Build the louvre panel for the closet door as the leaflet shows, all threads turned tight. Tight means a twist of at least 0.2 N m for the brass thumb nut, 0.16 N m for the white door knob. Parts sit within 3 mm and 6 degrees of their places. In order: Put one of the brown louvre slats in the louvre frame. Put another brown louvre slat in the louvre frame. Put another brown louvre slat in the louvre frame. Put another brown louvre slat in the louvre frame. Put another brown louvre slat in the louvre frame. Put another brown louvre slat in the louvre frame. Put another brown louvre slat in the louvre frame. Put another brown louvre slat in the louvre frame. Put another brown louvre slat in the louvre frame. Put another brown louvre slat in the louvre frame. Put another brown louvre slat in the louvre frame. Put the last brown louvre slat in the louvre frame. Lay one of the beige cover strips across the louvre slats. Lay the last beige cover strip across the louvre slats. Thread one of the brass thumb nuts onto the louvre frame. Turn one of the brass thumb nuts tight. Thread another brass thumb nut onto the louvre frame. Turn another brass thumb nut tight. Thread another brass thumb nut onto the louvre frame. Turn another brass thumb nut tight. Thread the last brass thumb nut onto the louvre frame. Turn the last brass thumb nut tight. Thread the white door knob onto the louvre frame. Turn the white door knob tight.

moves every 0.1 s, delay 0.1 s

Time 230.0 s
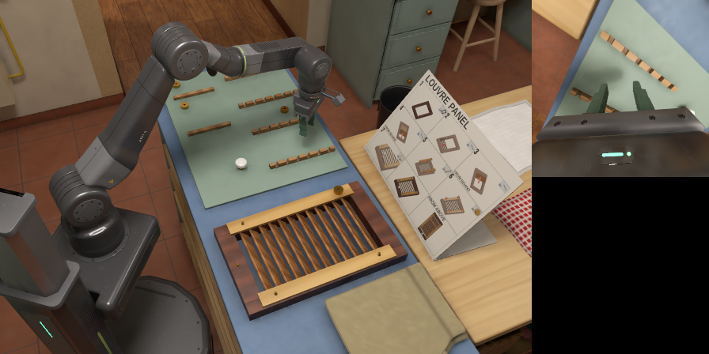C550 R529758520499600499460499408042e451665483

R479502550501458500500
R480503549501458500500
R480504549501459500500
R481504546501461500500
R485508536500469500500
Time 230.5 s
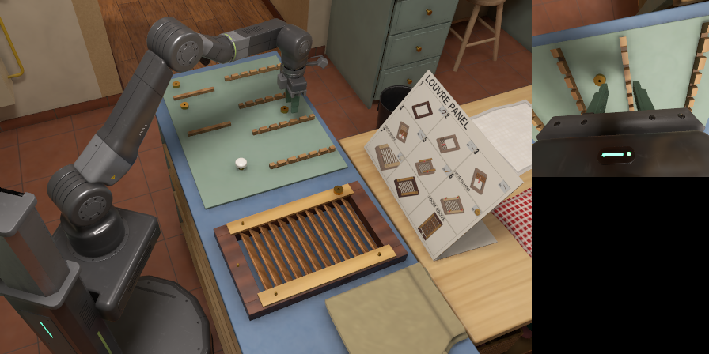C550 R518760547500600500537500407042e446670497

R490511523500479500500
R494508511501490500500
R497501503501497500500
hold
R499499499
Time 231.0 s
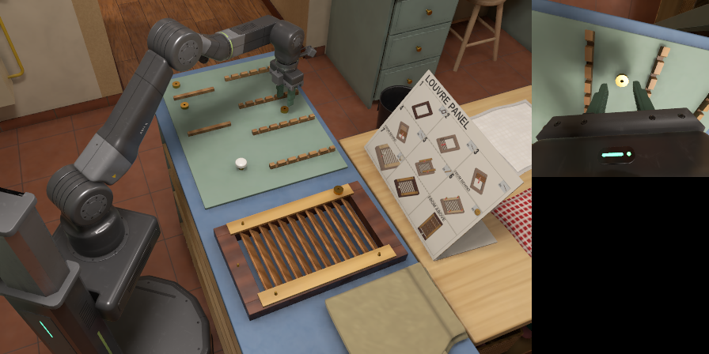C550 R515764556500600500560500420042e444675504

hold
hold
R499499498
hold
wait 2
R499510498
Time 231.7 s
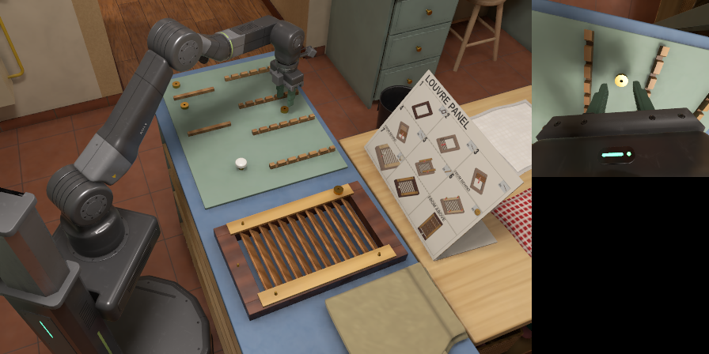C550 R515764556500600500560500420042e444675503

R498520496500501500500
R498523497
R499518498500501500460
R499510499500500499460
R499503499500500499460
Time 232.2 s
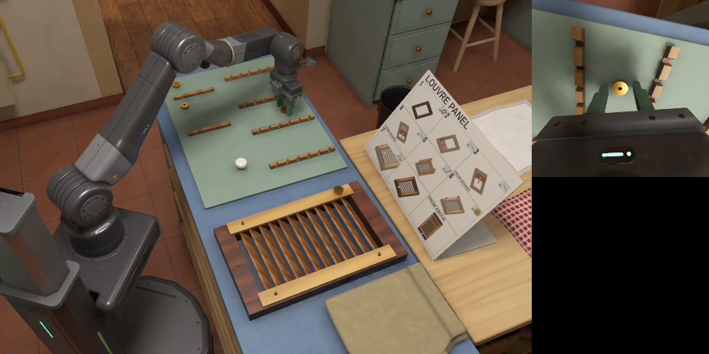C550 R515773555499600500559500419042e446677505

hold
R499498499500500500474
hold
R499499500
hold
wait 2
